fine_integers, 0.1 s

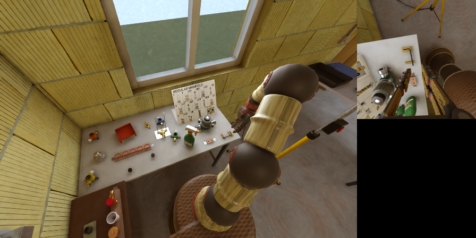R 378 -413 161, -1 16 -99, -99 13 3, 32. Base. Camera 46 157 942, 57 -23 -79, -38 -93 0
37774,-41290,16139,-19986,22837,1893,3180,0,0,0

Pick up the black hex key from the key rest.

39558,-41870,12030,-20945,21681,1745,2401,-9,-26,0
